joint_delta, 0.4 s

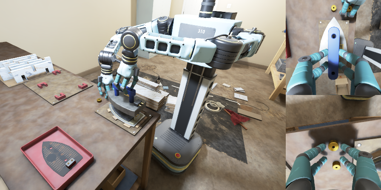R joints 64 54 -78 94 69 -76 -52, 517 -270 12, 13 0 -99, -6 100 -1, 34, tips 19 -25 131, 19 25 131, -19 25 131, -19 -25 131. L joints 90 3 -86 62 -89 84 -109, 535 -63 158, 3 -16 -99, -98 -20 0, 18, tips 19 18 130, 19 -17 130, -19 -17 130, -19 17 130. Torso joints 698. Base. Camera 866 359 491, -60 -57 -57, -71 70 5

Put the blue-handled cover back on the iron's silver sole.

R500500500500500500500501t500500500i500500500m500501500r500500500 L493501496502496493501485t500467482i500549453m500549450r500451452 B500500500
